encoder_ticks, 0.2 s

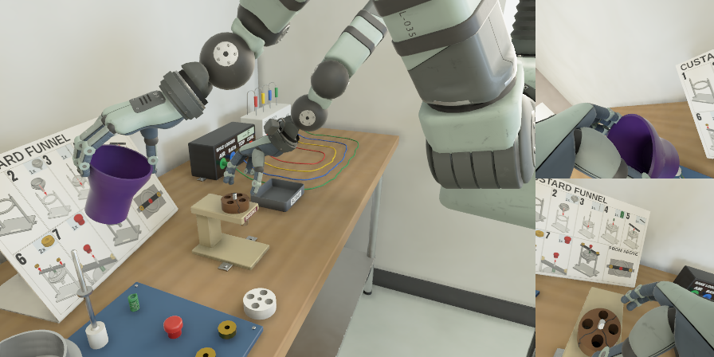R joints 129 -14 52 100 38 16 46, 496 143 961, 9 49 -87, 98 -18 0, 67, tips 13 0 105, 20 81 105, 5 80 105, -8 34 55. L joints 166 27 12 124 67 12 44, 472 421 1105, 37 19 -91, -34 -88 -32, 79, tips 12 8 104, 17 -84 105, 3 -83 106, -10 -82 103. Torso joints 714. Base. Camera 23 684 1289, 55 -73 -40, -81 -59 -3
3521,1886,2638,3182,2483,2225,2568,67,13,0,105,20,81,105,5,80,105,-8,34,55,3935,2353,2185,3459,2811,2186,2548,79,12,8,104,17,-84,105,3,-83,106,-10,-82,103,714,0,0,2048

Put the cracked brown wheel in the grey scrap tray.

3460,1874,2651,3140,2510,2252,2542,59,13,4,105,20,78,106,5,77,105,-9,34,55,3935,2353,2185,3461,2812,2187,2550,64,12,-17,107,16,-71,107,4,-76,106,-10,-77,103,715,0,0,2048
